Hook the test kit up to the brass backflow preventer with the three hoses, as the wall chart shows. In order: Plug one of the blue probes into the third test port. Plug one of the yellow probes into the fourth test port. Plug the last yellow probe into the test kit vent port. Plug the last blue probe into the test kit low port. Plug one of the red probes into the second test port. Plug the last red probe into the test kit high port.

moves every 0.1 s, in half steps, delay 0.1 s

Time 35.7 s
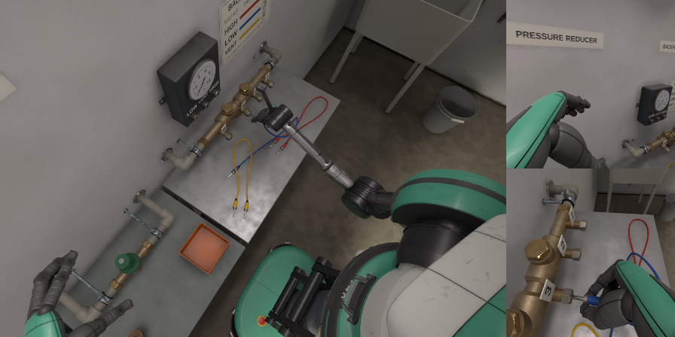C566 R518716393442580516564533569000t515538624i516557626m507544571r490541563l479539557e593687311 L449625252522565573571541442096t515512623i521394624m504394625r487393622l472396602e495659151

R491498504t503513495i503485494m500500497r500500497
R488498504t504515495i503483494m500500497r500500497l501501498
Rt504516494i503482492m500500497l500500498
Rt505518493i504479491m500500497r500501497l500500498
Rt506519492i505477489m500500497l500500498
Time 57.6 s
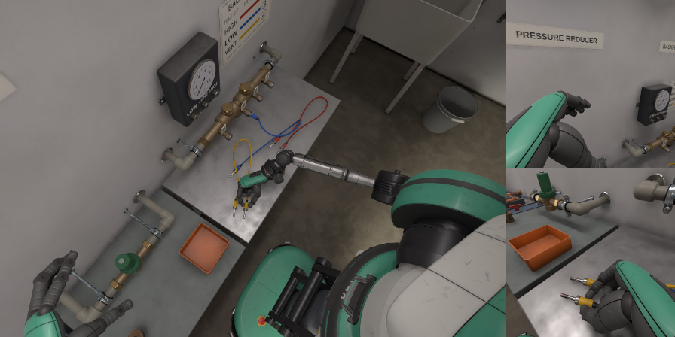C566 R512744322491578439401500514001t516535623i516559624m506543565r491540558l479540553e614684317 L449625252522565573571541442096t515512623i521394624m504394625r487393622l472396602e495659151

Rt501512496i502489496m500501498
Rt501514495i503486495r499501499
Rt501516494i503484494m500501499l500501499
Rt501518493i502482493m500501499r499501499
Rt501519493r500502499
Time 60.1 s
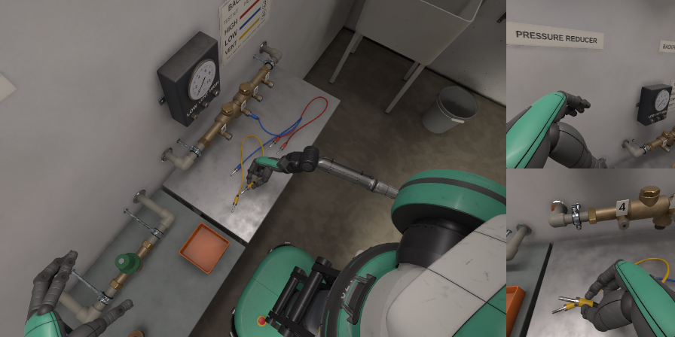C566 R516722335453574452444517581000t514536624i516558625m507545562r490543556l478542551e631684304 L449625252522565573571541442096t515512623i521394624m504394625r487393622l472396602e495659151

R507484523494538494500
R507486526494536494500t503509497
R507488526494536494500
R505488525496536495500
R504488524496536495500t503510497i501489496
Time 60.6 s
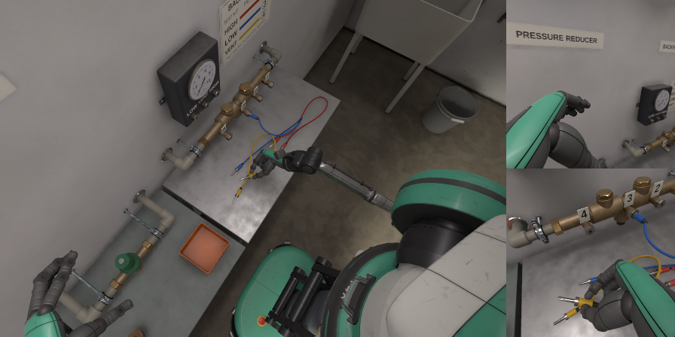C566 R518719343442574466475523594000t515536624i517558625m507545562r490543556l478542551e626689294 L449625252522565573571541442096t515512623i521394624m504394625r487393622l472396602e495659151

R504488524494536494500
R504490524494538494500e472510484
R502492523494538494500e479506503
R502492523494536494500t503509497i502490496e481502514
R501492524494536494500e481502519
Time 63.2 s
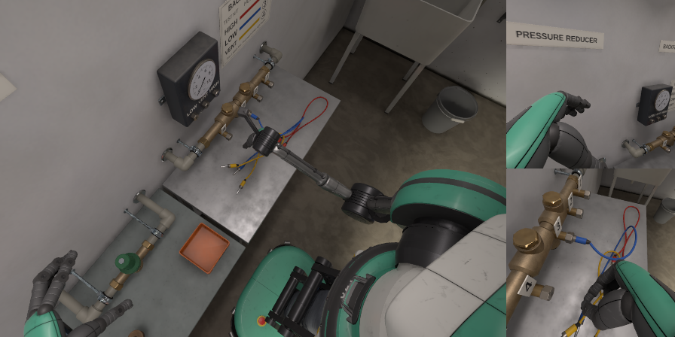C566 R510712364450587503561532572000t517541622i517553623m507545562r490543556l478542551e591689307 L449625252522565573571541442096t515512623i521394624m504394625r487393622l472396602e494659151

Rt498498502i499502502m500498512r500497510l501497509
Rt499499502
Ri500500502
Rt499503501i500496501
Rt500494500i500504500
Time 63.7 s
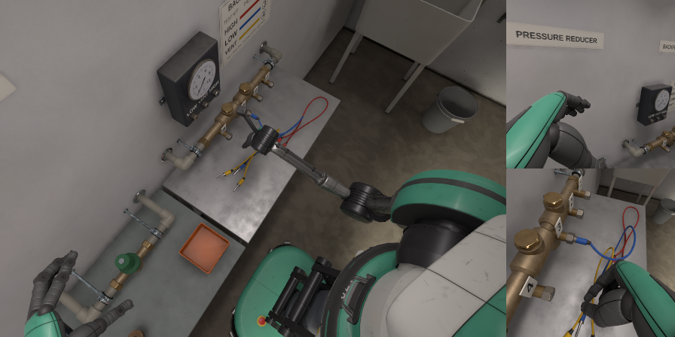C566 R510712364450587503561532572000t515540624i516555626m507543574r490540566l479539559e592689307 L449625252522565573571541442096t515512623i521394624m504394625r487393622l472396602e495659151

R498500499502496501500t500488500i499510499
R499502497503490502500t500487499i499513499
R498504496505482503500t500491500i499509500
R496506495506476506500
R493510493507470507500
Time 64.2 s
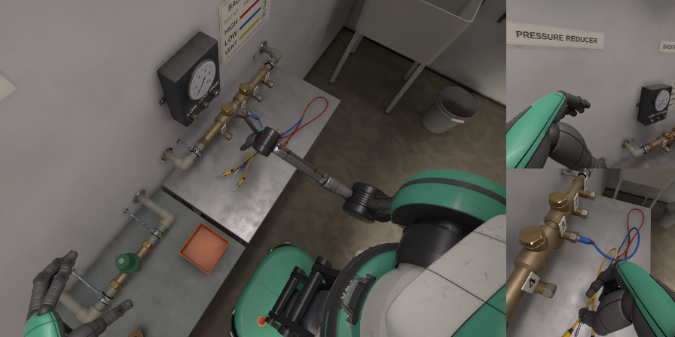C566 R509713364449586501554531579011t515528624i515566625m507543574r490540566l479539559e596689307 L449625252522565573571541442096t515512623i521394624m504394625r487393622l472396602e495659151

R491512492509468508500
R491514492509466508500
R491518492509464508500
R489520491511464509500
R490520489511466509500
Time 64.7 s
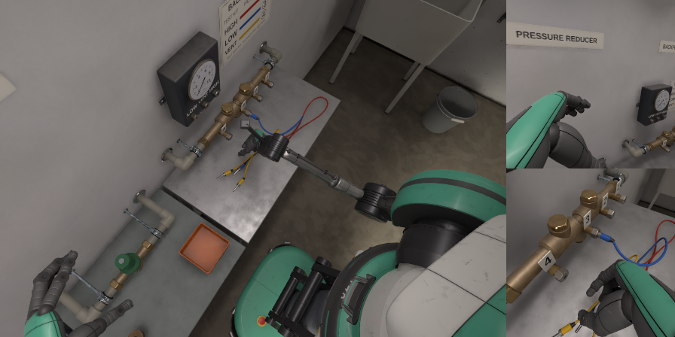C566 R507717361444583491525527593012t515527625i515566626m507543574r490540566l479539559e606689308 L449625252522565573571541442096t515512623i521394624m504394625r487393622l472396602e495659151

R489522488509466508500e536492514
R488524490509466508500e533490519
R489526491509466508500
R489526491509464508500
R489526491509464508500
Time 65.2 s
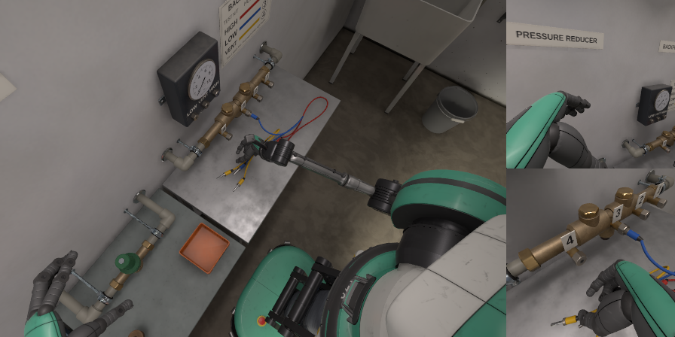C566 R503723358443580481493518598012t515527625i515566626m507543574r490540566l479539559e614687312 L449625252522565573571541442096t515512623i521394624m504394625r487393622l472396602e494659151

R491526492509466508500
R491526492511466509500
R491528492511464509500
R491530492509466508500
R492530495507468507500
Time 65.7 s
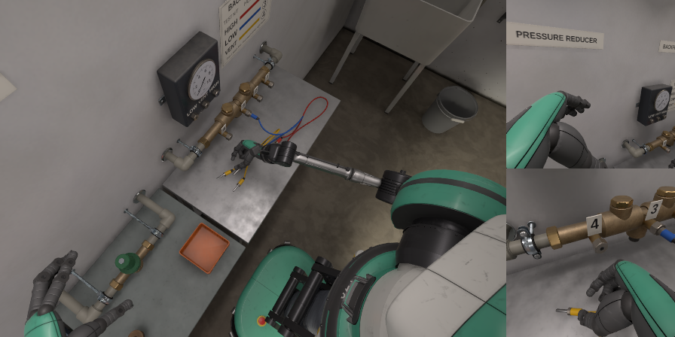C566 R501730356445578470460507592012t515527625i515566626m507543574r490540566l479539559e618682319 L449625252522565573571541442096t515512623i521394624m504394625r487393622l472396602e494659151

R493530496506474506500
R497526498507480504500
R499524497505486503500
R498516499
R498508499
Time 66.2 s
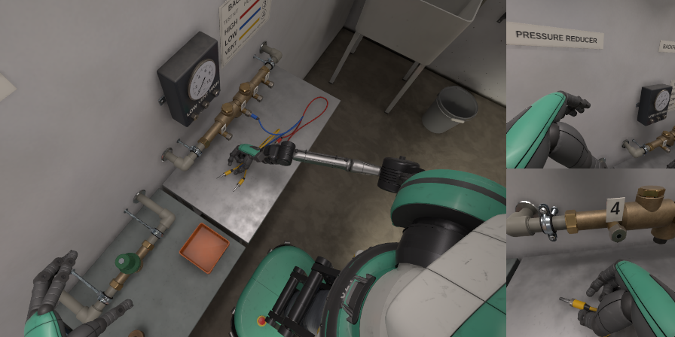C566 R499738355448578464443500583012t515527625i515566626m507543574r490540566l479539559e617679325 L449625252522565573571541442096t515512623i521394624m504394625r487393622l472396602e494659151

hold
hold
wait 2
R498500499
R497500498501502498500
R492500497501504498500
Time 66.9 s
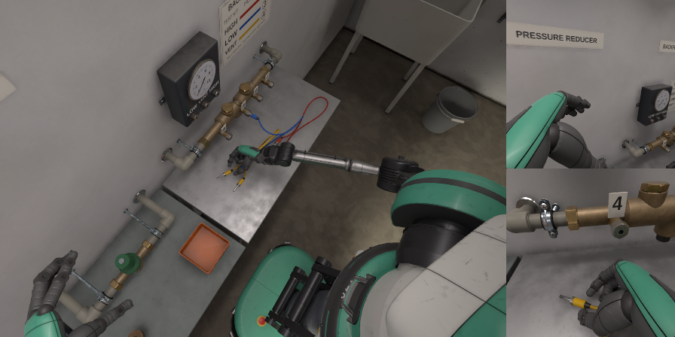C566 R499738354448578465444500583012t515527625i515566626m507543574r490540566l479539559e616679325 L449625252522565573571541442096t515512623i521394624m504394625r487393622l472396602e494659151

R490500496502506497500
R489500495502506497500
R489500495502506497500
R489500495502506497500
R490502496502506497500
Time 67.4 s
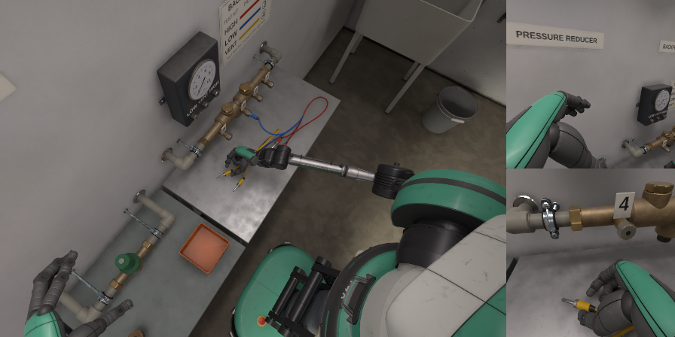C566 R496739353449580469448501586012t515527625i515566626m507543574r490540566l479539559e613683320 L449625252522565573571541442096t515512623i521394624m504394625r487393622l472396602e494659151

R492504497503506499500
R496506500501504498500
R498510499
R500510500
R501512498
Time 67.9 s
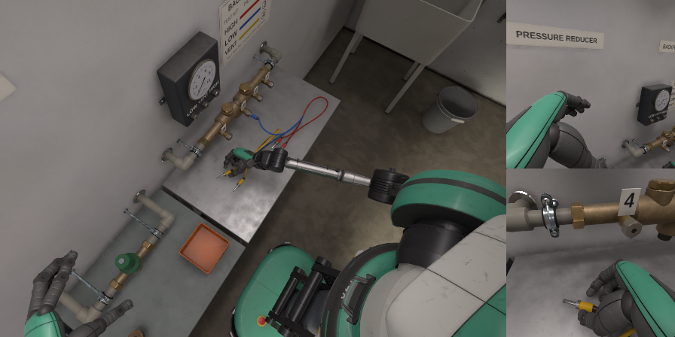C566 R495741353449581471451501587012t515527625i515566626m507543574r490540566l479539559e611684318 L449625252522565573571541442096t515512623i521394624m504394625r487393622l472396602e494659151

R500512500
R500512500
R500510500
R501510498
R500510500
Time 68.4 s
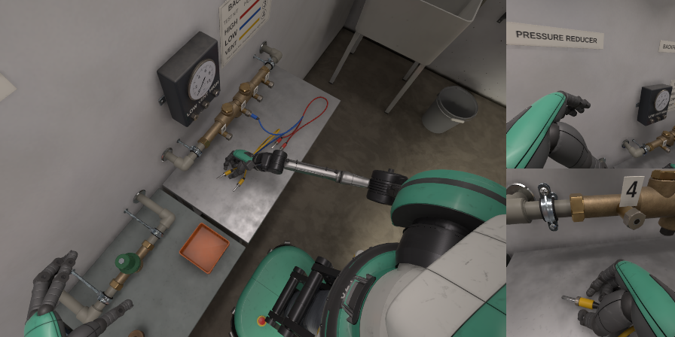C566 R495744353449581471451500587012t515527625i515566626m507543574r490540566l479539559e610685317 L449625252522565573571541442096t515512623i521394624m504394625r487393622l472396602e494659151

R500500500
hold
Ri499501500
hold
hold
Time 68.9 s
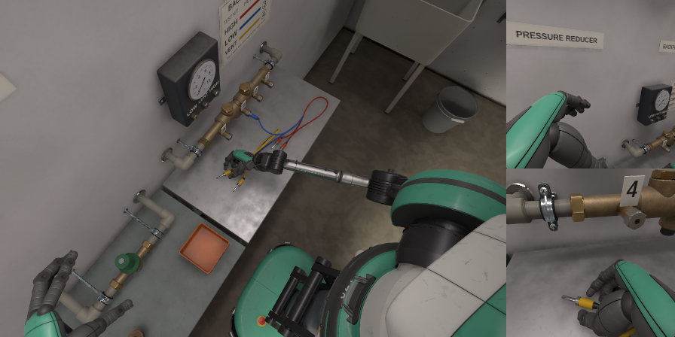C566 R495744353449581471451500587012t515527625i515566625m507543574r490540566l479539559e610685317 L449625252522565573571541442096t515512623i521394624m504394625r487393622l472396602e494659151

hold
R501502498t500505500i501496500
R500504500t500506500i501495500
Ri501494500
Rt499506500i500494500
Rt499506500i500495500
Rt499506500i501494500
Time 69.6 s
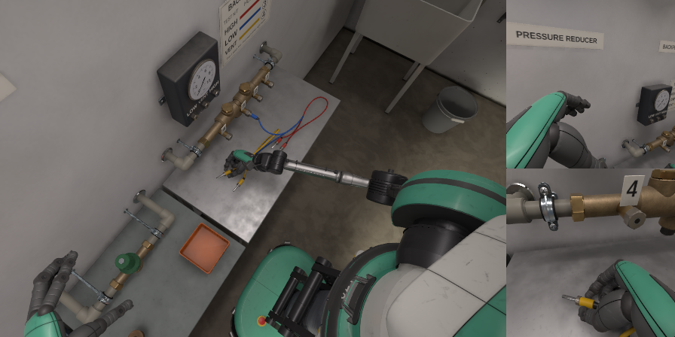C566 R495744353449581471451500587003t516533625i516560626m507543574r490540566l479539559e610685317 L449625252522565573571541442096t515512623i521394624m504394625r487393622l472396602e494659151

Rt499506498i501493498
Rt500515494i502485494m500500497r500501498l500500498
Rt501524489i504477489r500500497
Rt501526489i504477489m500500497l501500497
Rm500500497r500500497
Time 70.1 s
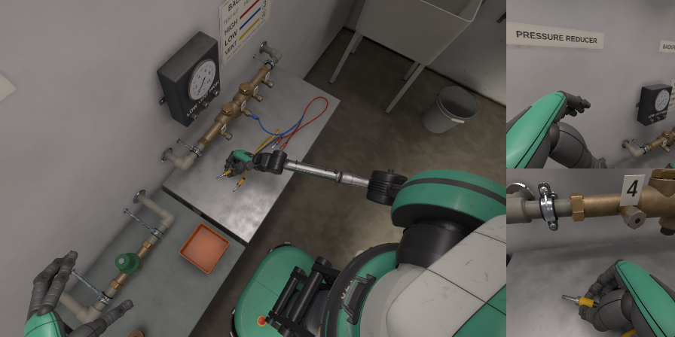C566 R495744353449581471451500587001t516535624i516557625m507543572r490540563l479539557e610685317 L449625252522565573571541442096t515512623i521394624m504394625r487393622l472396602e494659151

Ri504477490m500500497r500500497l501501497
Ri502476489m500500497
Rm500500497r500500497l500500498
Rm500500497l500500498
hold
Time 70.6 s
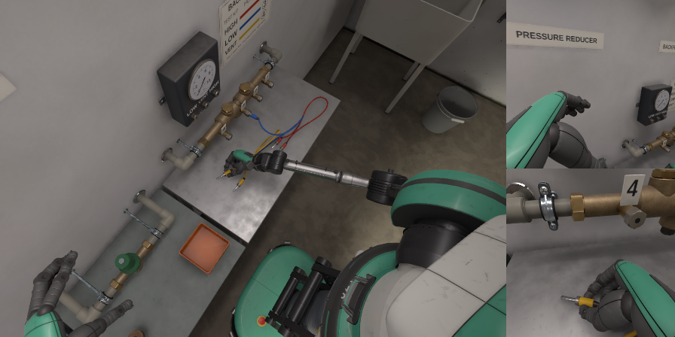C566 R495744353449581471451501587001t516535624i518557626m507543567r490540559l479539554e610685317 L449625252522565573571541442096t515512623i521394624m504394625r487393622l472396602e494659151

Rm500500497r500501497l500501498
hold
R503492499
R504480500500502500500m500501498r499501499l500501499
R506466502499508502500t502522492i502479491l500501499
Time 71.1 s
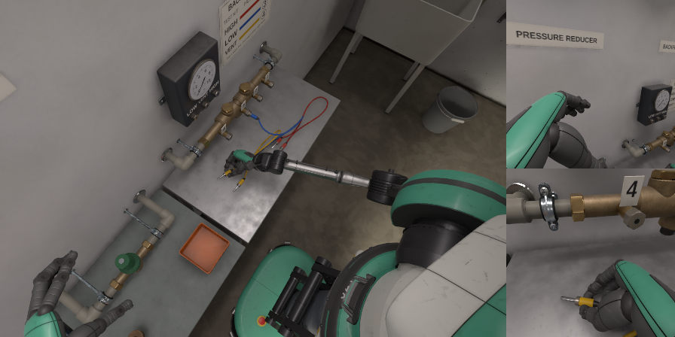C566 R495742353449581471451501587000t515535624i518557626m507544564r490541557l479541552e611685317 L449625252522565573571541442096t515512623i521394624m504394625r487393622l472396602e494659151

R507456500497512501500t502514496i500486495r500501499
R513450499494518501500t502512497i501489496m500501499r500501499l500501499
R519446500492526502500m500501500r500502499
R523452501490532501500t502514496i502487496
R525458502490534501500t502516494i502485494
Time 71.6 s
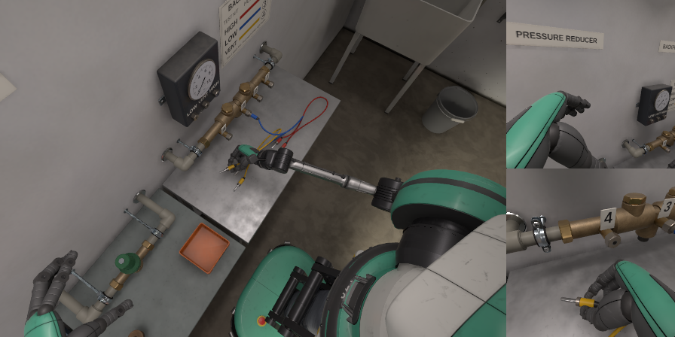C566 R499730353443579477469506595002t514534625i517558626m507545562r490543556l478542551e615688309 L449625252522565573571541442096t515512623i521394624m504394625r487393622l472396602e494659151

R527462503490534501500t503519493i503482493
R529466502490534501500t503520492i504480491
R531470503490534501500t503523491i503478490
R530472505489534502500t504524490i501476488e498508466
R530474505489534502500
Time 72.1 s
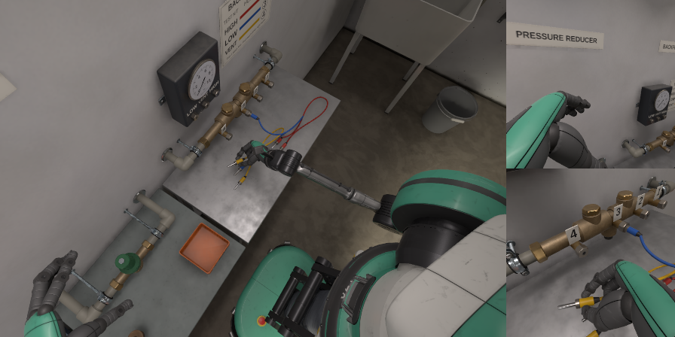C566 R507721354436576488500515599000t511536624i520557625m507545563r490543556l478542551e615691298 L449625252522565573571541442096t515512623i521394624m504394625r487393622l472396602e494659151

R528478504490534501500t509524491
R527482506488536500500i503477490e491504480
R525484506488536500500e497500501
R521486508490534501500e498500511
R518488509490534501500t508518493i502483493e492500512
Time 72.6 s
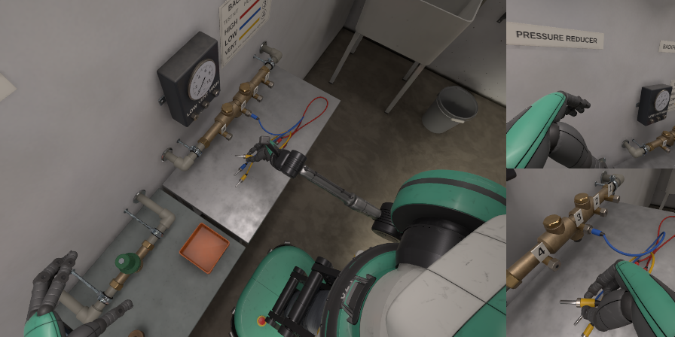C566 R514716356433575502531525592001t513536624i517558626m507545563r490543556l478542551e614692294 L449625252522565573571541442096t515512623i521394624m504394625r487393622l472396602e495659151

R512490510490532501500t507511497i500489496e486500517
R505490510490532501500e481498519
R501494510490528501500e474500512
R497494512493522500500t503512496e471502505
R495496511496514500500e477502509
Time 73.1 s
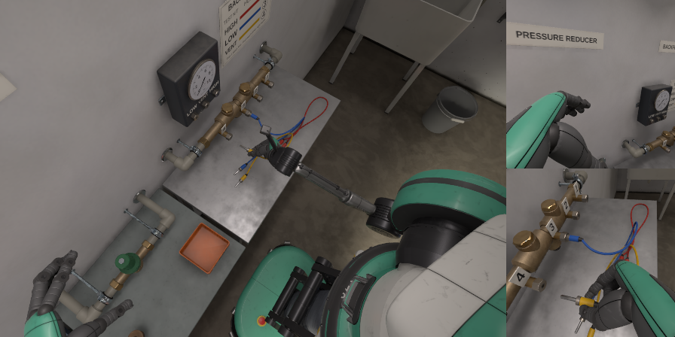C566 R516714360435575513553533578002t516535625i516558626m507545563r490543556l478542551e609692297 L449625252522565573571541442096t515512623i521394624m504394625r487393622l472396602e495659151

R494498510497508501500e486498515
Re494498513
R499498502
hold
hold
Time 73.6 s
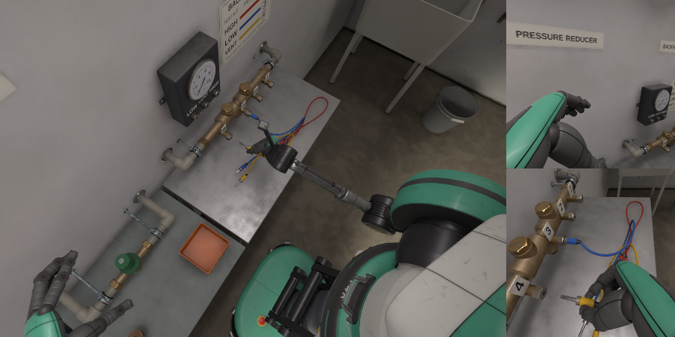C566 R515714361435574514556534576002t516535624i516558626m507545563r490543556l478542551e607692300 L449625252522565573571541442096t515512623i521394624m504394625r487393622l472396602e494659151

R494498501
R488500507
R481500511
R477498514
R479496510t502512497i502488496
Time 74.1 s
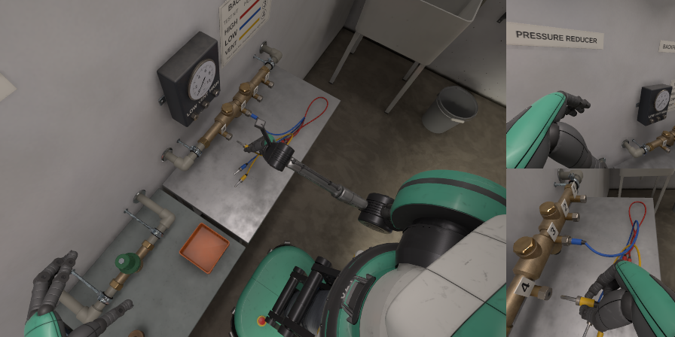C566 R511714363435574514555534576002t516535624i516558626m507545563r490543556l478542551e604692301 L449625252522565573571541442096t515512623i521394624m504394625r487393622l472396602e494659151

R486498507
hold
hold
R500498500
hold
hold
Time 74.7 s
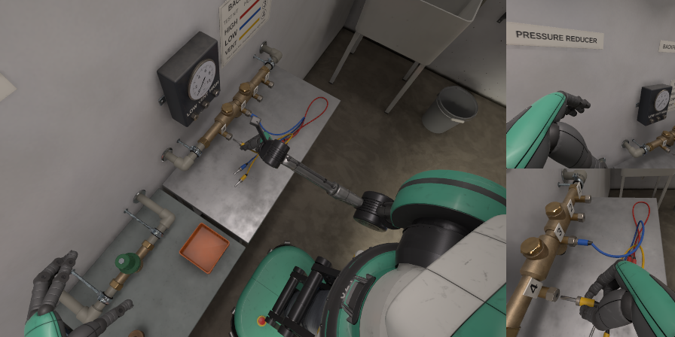C566 R509713364435574514555534576002t515535625i516558626m507545563r490543556l478542551e602691302 L449625252522565573571541442096t515512623i521394624m504394625r487393622l472396602e494659151

R499500502
R497500505
R496500507
R494500506
R492500505
R490498505
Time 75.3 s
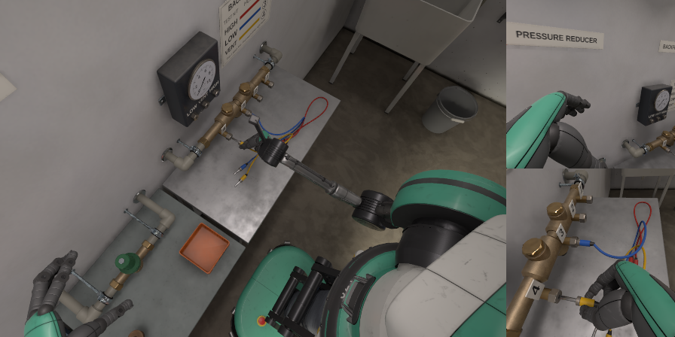C566 R508714366435574514555534576002t515535625i516558626m507545563r490543556l478542551e600691303 L449625252522565573571541442096t515512623i521394624m504394625r487393622l472396602e494659151

R490498505t501512496
R492498505
R493500503
R493498503
hold
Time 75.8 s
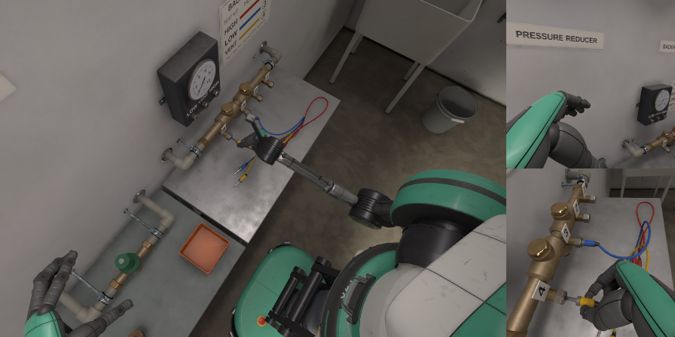C566 R506714367435575514556534576002t515535625i516559626m507545563r490543556l478542551e598691304 L449625252522565573571541442096t515512623i521394624m504394625r487393622l472396602e494659151

hold
hold
hold
R498500499
R494500498
R490500501
